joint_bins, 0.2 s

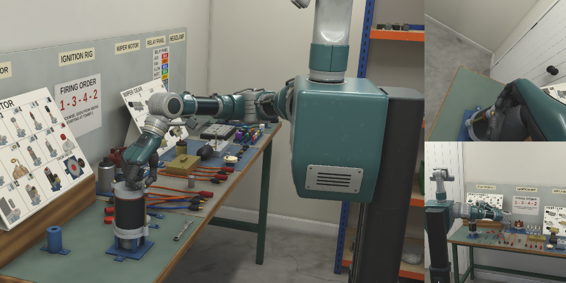R joints 54 63 -56 118 85 -62 -15, 464 -138 177, 0 0 -100, 46 89 0, 6, tips 17 32 107, 18 63 108, 7 43 74, -10 40 66, -21 39 60. Torso joints 785. Base. Camera 158 1017 656, 11 -95 -28, -99 -13 4

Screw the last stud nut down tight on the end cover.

133 115 129 105 164 101 54 17 128 128 128 128 128 128 128 128 128 128 128 128 128 128 128 128 128 128 128
